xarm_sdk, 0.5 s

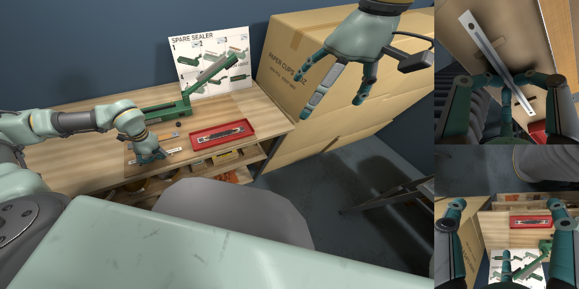R 423 -160 329, 0 0 -100, 0 100 0, 142, tips 0 -82 147, 71 41 147, -71 41 147. L 330 325 15, 0 0 -100, 86 52 0, 17, tips 0 21 133, 12 -7 133, -12 -7 133. Base. Camera 95 16 543, 55 12 -83, 21 -98 0
right.set_servo_cartesian([422.9, -159.9, 329.2, -180.0, -0.1, -180.0])
right.set_gripper_position(850)
right.move_thumb(0.0, -81.8, 146.7)
right.move_index(70.7, 40.8, 146.7)
right.move_middle(-70.7, 40.8, 146.7)
left.set_servo_cartesian([330.3, 325.0, 15.3, -180.0, 0.2, 121.2])
left.set_gripper_position(102)
left.move_thumb(0.0, 21.2, 132.7)
left.move_index(12.1, -7.3, 133.0)
left.move_middle(-12.1, -7.3, 133.0)
base.move(0.0, 0.0, 0.0)

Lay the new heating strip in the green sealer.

right.set_servo_cartesian([423.0, -159.7, 329.2, -180.0, -0.1, -180.0])
left.set_servo_cartesian([330.6, 325.2, 14.7, -180.0, 0.2, 121.2])
left.set_gripper_position(0)
left.move_thumb(0.0, 20.7, 132.4)
left.move_index(3.3, -1.9, 132.3)
left.move_middle(-4.5, -2.4, 132.4)
